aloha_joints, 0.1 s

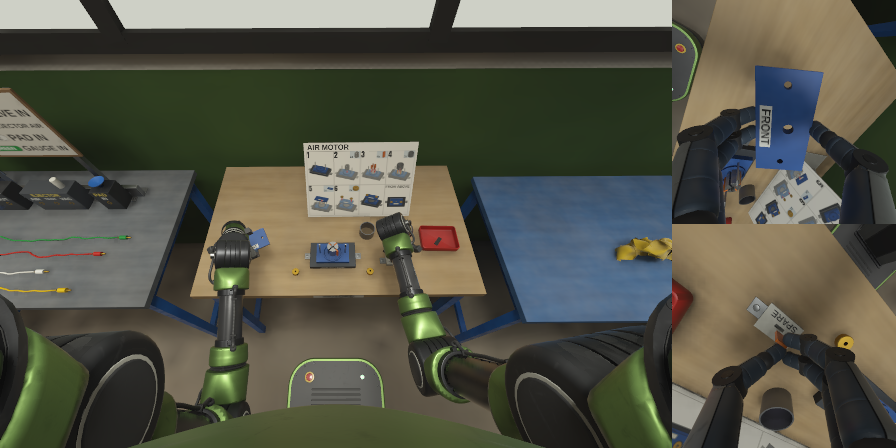R joints -9 4 90 -32 -73 -125, 520 -207 65, -7 0 -100, -72 69 5, 0, tips 0 -6 144, 12 7 147, -12 4 145. L joints 4 -14 120 -19 -50 -152, 499 281 172, 32 5 -95, 85 42 31, 53, tips 0 35 145, 12 -35 146, -12 -35 146. Torso joints 816. Base. Head 0 58. Camera 103 0 927, 53 0 -85, 0 -100 0
[0.070, -0.244, 2.091, -0.333, -0.877, -2.650, 0.42, 0.000, 0.035, 0.145, 0.012, -0.035, 0.146, -0.012, -0.035, 0.146, -0.155, 0.065, 1.573, -0.551, -1.278, -2.178, 0.00, 0.000, -0.006, 0.144, 0.012, 0.007, 0.147, -0.012, 0.004, 0.145, 0.816, 0.000, 0.000, 0.000, -0.001, 1.014]

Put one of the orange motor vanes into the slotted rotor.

[0.070, -0.246, 2.094, -0.333, -0.878, -2.650, 0.31, 0.000, 0.015, 0.140, 0.012, -0.017, 0.142, -0.012, -0.017, 0.143, -0.198, -0.016, 1.736, -0.548, -1.221, -2.191, 0.00, 0.000, -0.003, 0.143, 0.012, 0.003, 0.145, -0.012, 0.003, 0.145, 0.816, 0.000, 0.000, 0.000, -0.002, 1.014]
